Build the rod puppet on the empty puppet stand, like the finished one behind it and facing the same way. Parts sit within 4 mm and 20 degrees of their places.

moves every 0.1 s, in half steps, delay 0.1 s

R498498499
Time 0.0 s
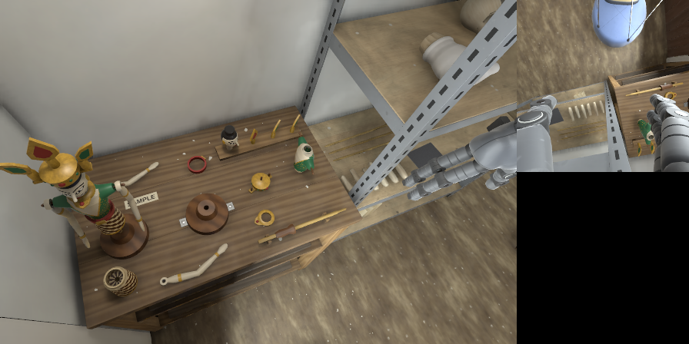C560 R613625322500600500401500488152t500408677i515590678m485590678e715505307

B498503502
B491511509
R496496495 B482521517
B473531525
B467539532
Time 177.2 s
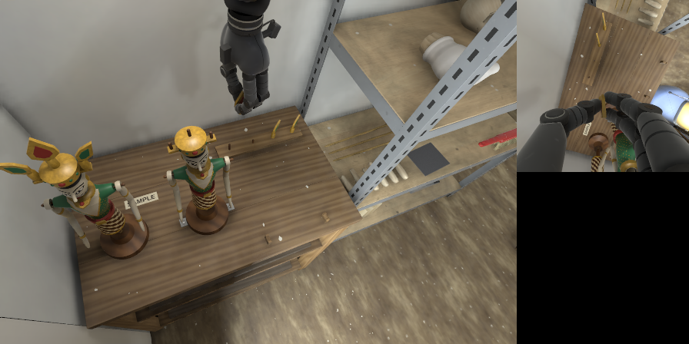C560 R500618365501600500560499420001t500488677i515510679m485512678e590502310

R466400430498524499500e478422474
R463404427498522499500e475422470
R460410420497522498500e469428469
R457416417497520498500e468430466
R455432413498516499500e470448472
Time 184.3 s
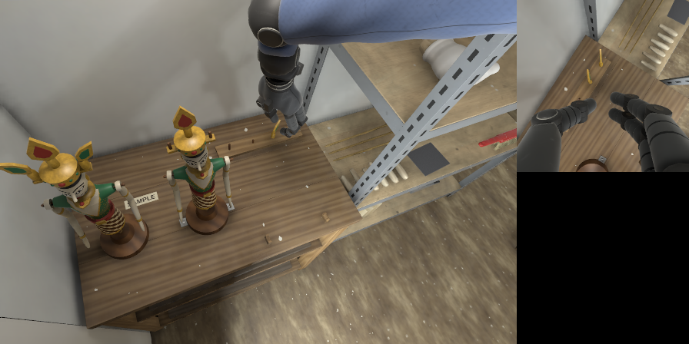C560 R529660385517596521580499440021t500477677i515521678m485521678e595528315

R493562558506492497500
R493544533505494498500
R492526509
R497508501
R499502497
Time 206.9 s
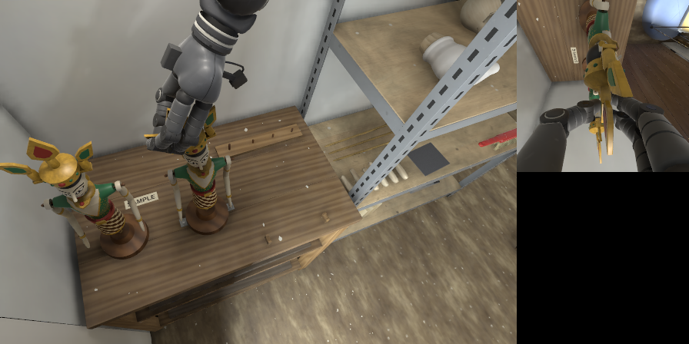C560 R470604326454582466539484409002t500487676i515512678m485512678e612512313

hold
hold
hold
hold
hold
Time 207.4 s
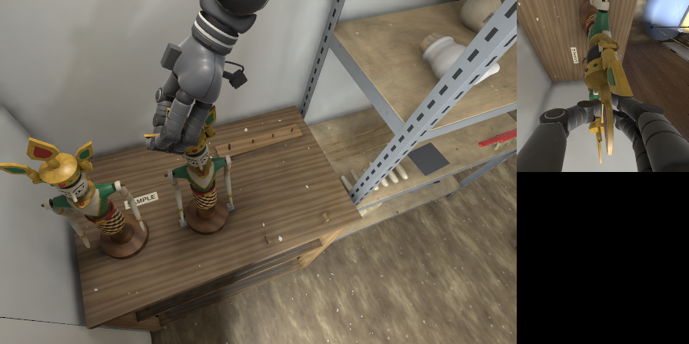C560 R470604326454582466539484409002t500487676i515512678m485512678e612512313

R499496497499502502500
R501492498498502503500
R501492498497502505500
R501492498
R499494497500502504500
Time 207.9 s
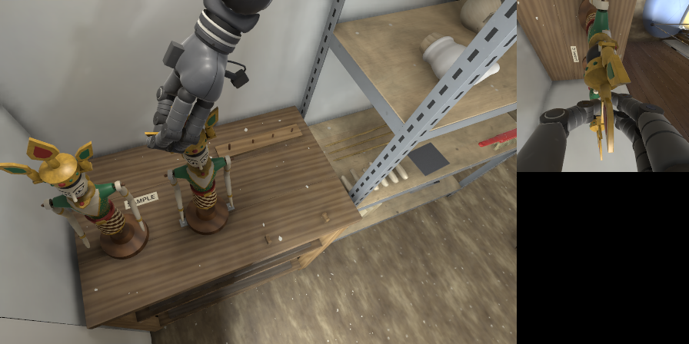C560 R470603326451580465538483409002t500487677i515511678m485511678e615513313

R497492496
R500496496
R499496497
hold
hold
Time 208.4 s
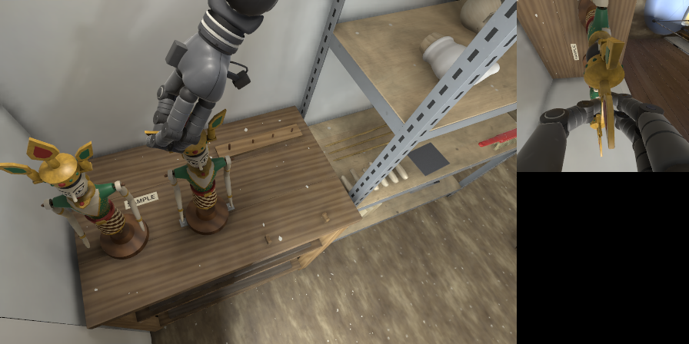C560 R470603326450579465538484409002t500487677i515511678m485511678e616514313

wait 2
Rt500506498i500495498m500495498
Rt500502499i500498499m500498499
Rt500499500i500501500m500501500
Rt500498500i500502500m500502500
Rt500497500i500503500m500503500
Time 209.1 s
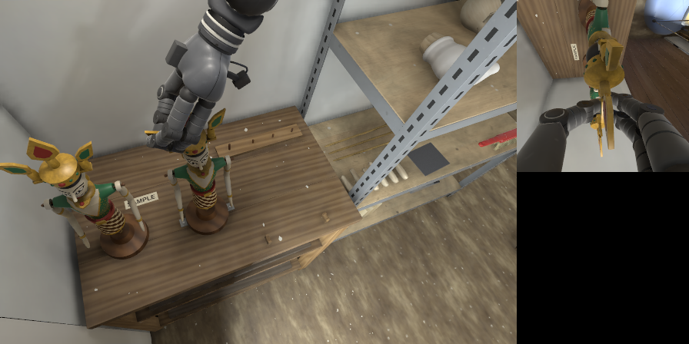C560 R470603326450579466538484409004t500486677i515513678m485513678e616514313

Rt500496500i500504500m500504500
Rt500489500i500512500m500511500
Rt500484500i500517500m500517500
Rm500514500
hold
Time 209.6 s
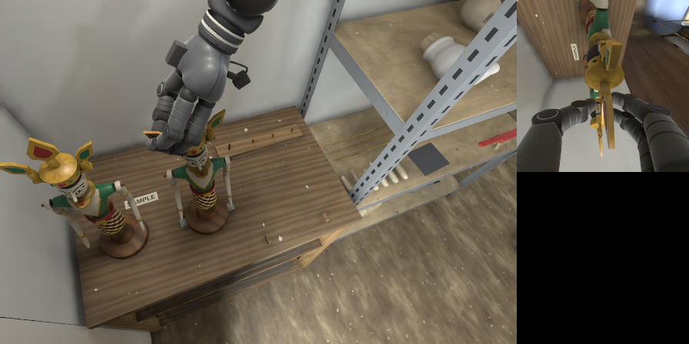C560 R470603326450579465538484409032t500472677i515527678m485526678e616514313

hold
hold
hold
hold
R506486501
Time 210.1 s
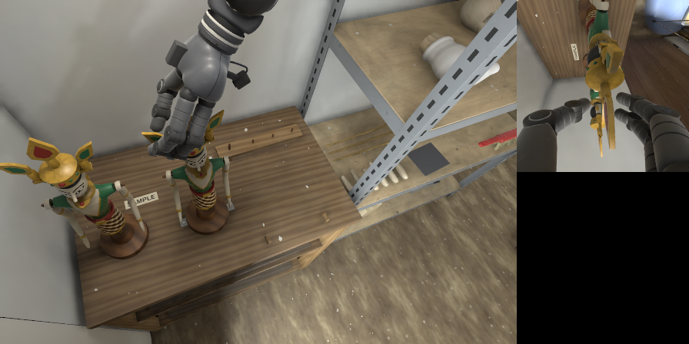C560 R470603326450579465538484409041t500467677i515532678m485531678e616514313

R512474507
R521458512
R524450511t500496500i500503500m500503500e513472493
R510446494t500493500i500506500m500507500
R491448472
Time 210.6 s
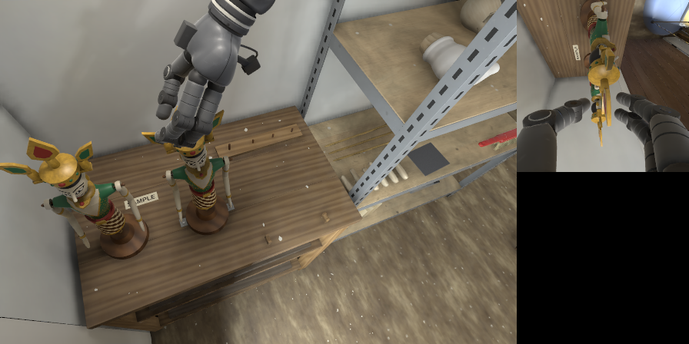C560 R475594329450579466537484409045t500465677i515533678m485533678e620508312

R463450443
R444450423
R440452418
R448456425e464486498
R463468447e474484497
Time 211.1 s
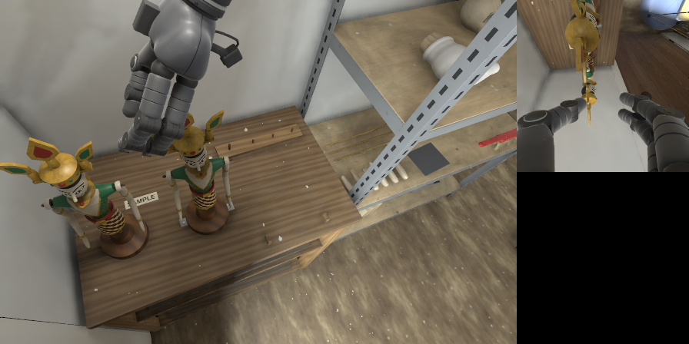C560 R463581312450580466537484409055t500461677i515538679m485538678e614503311

R478480465e482494499
R491488483
hold
hold
hold
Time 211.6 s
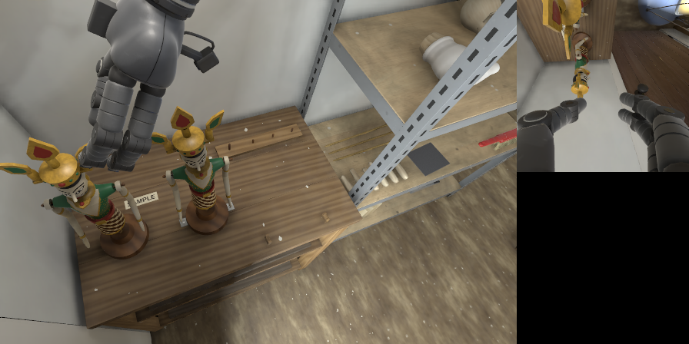C560 R460578307450579466538484409055t500461677i515538679m485538678e612502311

hold
R497498494
hold
hold
hold
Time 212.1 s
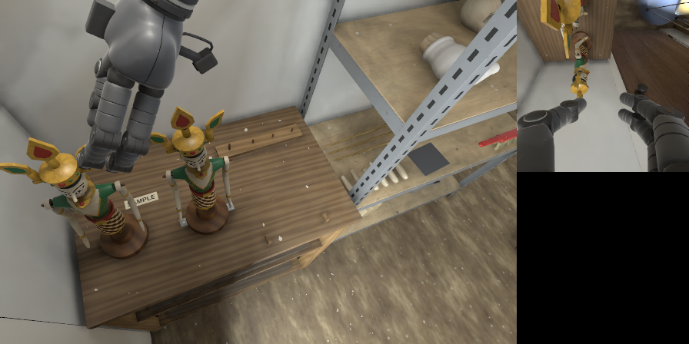C560 R459578306450579465538484409055t500461677i515538679m485538678e612502311

R504494489
R511488476
R523480458
R536476440
R554474425e558496494
R569478417e572494490
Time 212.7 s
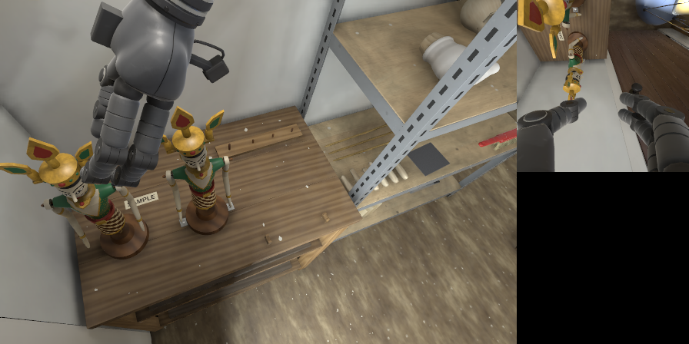C560 R466574297450579466537484409055t500461677i515538679m485538678e621501310

R580488419
R584496423498498499500
R577500436
R564502447e564510488
R544502463e544506490
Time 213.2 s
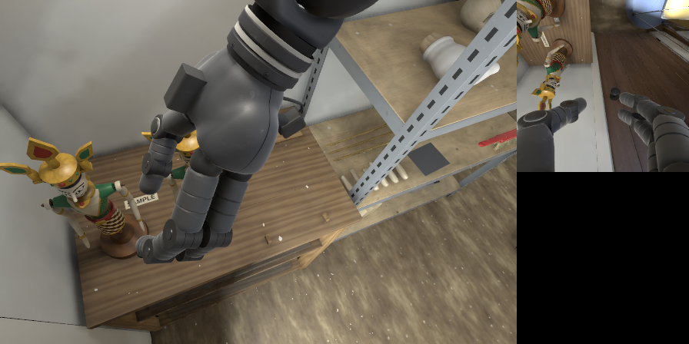C560 R486573278449579466537485409055t500461677i515538679m485538678e642502307

R525500475e531504494
R511500488
hold
hold
hold
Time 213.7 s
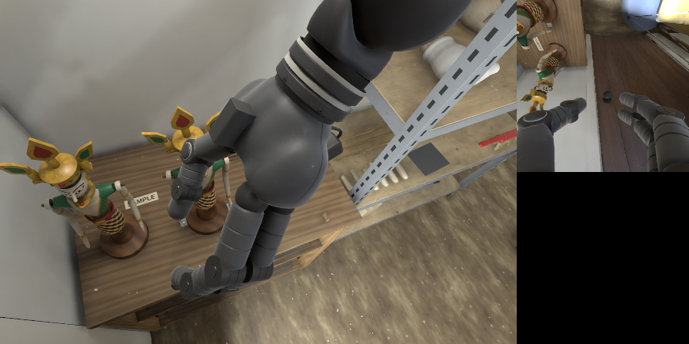C560 R491573274450579465538484409055t500461677i515538679m485538678e645502306

hold
hold
hold
hold
hold
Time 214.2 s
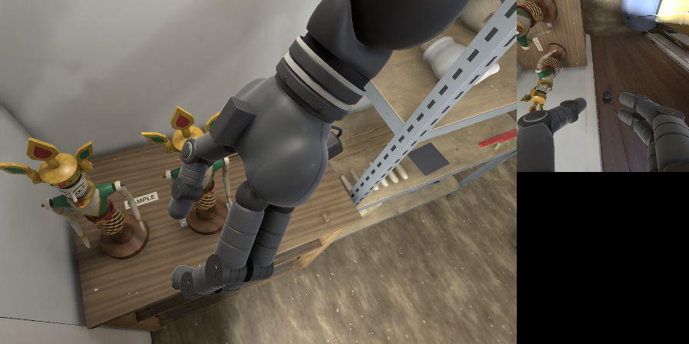C560 R492573274450579465538484409055t500461677i515538679m485538678e645502306

hold
hold
hold
hold
hold
